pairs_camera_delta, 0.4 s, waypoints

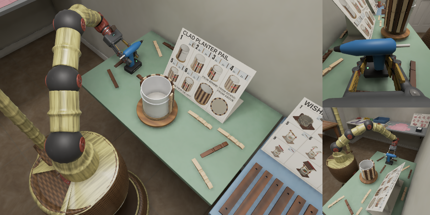R -164 -276 1282, 68 72 11, -62 66 -43, 54. Base. Camera 1001, 0 -55 -83

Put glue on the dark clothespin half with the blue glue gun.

position x=+1 y=+1 z=+3 rotation rx=-0.1 ry=+0.0 rz=+0.0 grip=+26 | base forward=+0 left=+0 turn_left=+0.0
